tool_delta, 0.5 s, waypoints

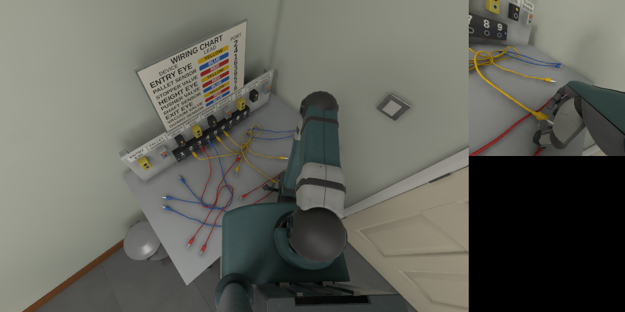R 203 931 356, -25 94 23, 57 -5 82, 15, tips 17 26 106, 17 68 107, 6 43 74. Camera 941, 0 88 47, 100 0 0

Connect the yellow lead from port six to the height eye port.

R577486467507483449496t501503499i501496499m500500500
